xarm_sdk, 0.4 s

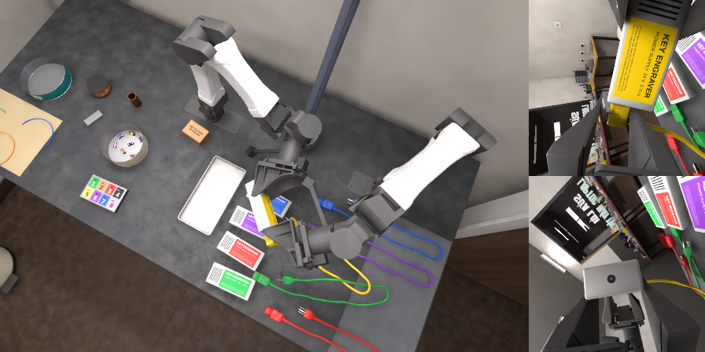R 277 -6 192, 99 15 -8, -14 43 -89, 58. L 350 62 229, 58 -71 -39, -13 39 -91, 42. Camera 431 87 962, -25 -13 -96, -46 89 0
right.set_servo_cartesian([276.9, -5.5, 192.0, -95.2, 26.6, -83.8])
right.set_gripper_position(655)
left.set_servo_cartesian([350.1, 61.7, 229.1, -113.3, 7.8, -144.2])
left.set_gripper_position(476)

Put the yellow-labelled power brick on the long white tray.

right.set_servo_cartesian([276.9, -5.5, 192.0, -95.2, 26.6, -83.9])
right.set_gripper_position(541)
left.set_servo_cartesian([350.8, 64.5, 232.6, -114.7, 8.9, -144.0])
left.set_gripper_position(442)
